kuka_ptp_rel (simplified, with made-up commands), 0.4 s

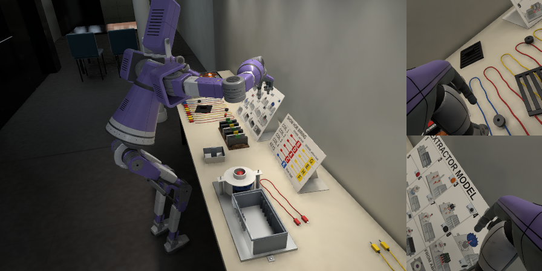R joints 128 74 -94 106 78 -61 28, 543 -323 272, 0 0 -100, 99 15 0, 45, tips 15 6 124, 15 88 125, 7 43 74, -10 40 66. L joints 95 70 -76 83 97 -46 -23, 562 377 134, -1 0 -100, -87 49 0, 22, tips 15 -20 124, 15 -71 125, 7 -44 74, -10 -40 65. Torso joints 402. Base. Camera -580 -1351 883, 49 72 -49, 80 -59 -6

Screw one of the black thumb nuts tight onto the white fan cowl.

R: PTP_REL {A1 0.01, A2 0.06, A3 0.01, A4 0.05, A5 0.01, A6 0.01, A7 -0.01}
R: GRIP(45.6)
L: PTP_REL {A1 -6.74, A2 -5.08, A3 1.83, A4 -10.21, A5 7.13, A6 2.36, A7 -15.43}
L: GRIP(25.4)
L: SET_thumb({thumb_x -0.7, thumb_y 4.6, thumb_z 1.0})
L: SET_index({index_x -0.7, index_y -7.1, index_z 1.9})
L: SET_ring({ring_x 0.0, ring_y 0.3, ring_z 1.5})
